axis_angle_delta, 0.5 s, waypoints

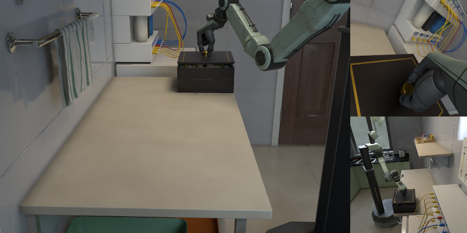R 107 -712 961, 0 0 -100, 11 -99 0, 12, tips 20 33 149, 21 74 150, 9 54 76, -13 52 68. Base. Camera 1129 875 1332, -45 -83 -34, -88 48 0

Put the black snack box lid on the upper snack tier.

position: 0.0 0.3 -0.5; rotation: 0.88 0.15 0.45 2.3; gripper: 0.0; thumb: 0.1 1.6 -0.4; index: 0.2 -1.5 -0.4; middle: 0.0 -0.1 0.0; ring: 0.0 -0.1 0.0
base: 0.0 0.0 0.0
